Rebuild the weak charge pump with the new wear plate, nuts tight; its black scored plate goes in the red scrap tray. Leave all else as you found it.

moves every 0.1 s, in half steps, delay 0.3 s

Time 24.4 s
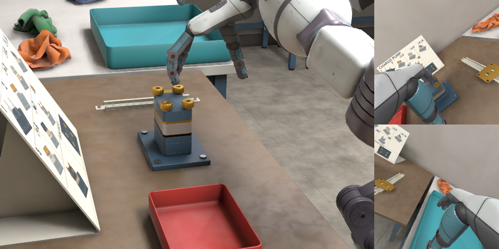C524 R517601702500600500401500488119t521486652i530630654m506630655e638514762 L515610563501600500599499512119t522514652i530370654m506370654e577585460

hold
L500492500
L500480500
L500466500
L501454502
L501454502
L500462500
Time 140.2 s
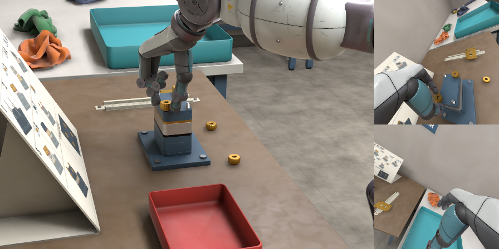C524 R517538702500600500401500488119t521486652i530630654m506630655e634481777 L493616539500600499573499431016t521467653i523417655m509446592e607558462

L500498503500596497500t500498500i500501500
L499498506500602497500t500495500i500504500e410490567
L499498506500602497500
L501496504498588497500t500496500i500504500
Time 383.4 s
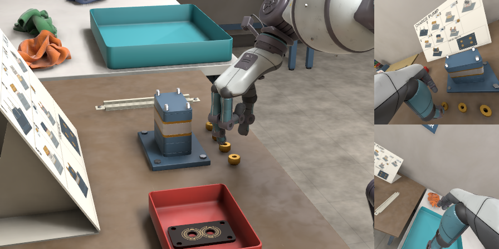C524 R517538702500600500401500488119t521486652i530630654m506630655e634481778 L527632536499600500571500570022t521472654i523413655m509445593e604544459

Lt500498500i500500499m499500500
L500502500499500498500i500497501m500500501
Li499495501
hold
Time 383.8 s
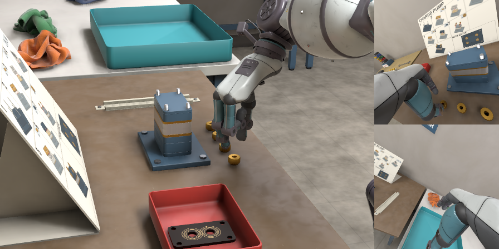C524 R517538702500600500401500488119t521486652i530630654m506630655e634482778 L527634536499600500566500575013t522467652i523420654m509445591e602547460

hold
L500510500
L502520499
L504532499
L504536499t500497500i500502500
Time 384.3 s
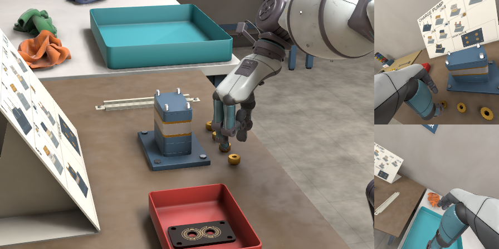C524 R517538702500600500401500488119t521486652i530630654m506630655e634482778 L527634536500600500566500575018t522469653i523415655m509445593e602547460

L504536499t500493500i501505500
L503530498
L503520498t500495500i501505500
L502512499t499501500i500505500e498500501
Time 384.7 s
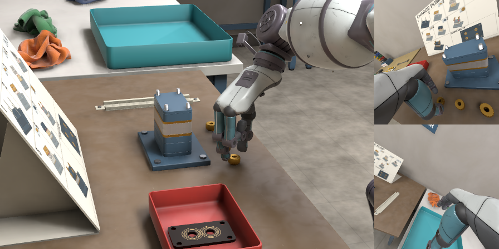C524 R517539702500600500401500488119t521486652i530630654m506630655e634482778 L528641536500600500566500575016t522467653i523416655m509445593e602550461

L500504500t500497499i500504499m500500499e497496502
Lt501490497i501509497m500500496
Lt502483495i502513495
Li502514496m500500496
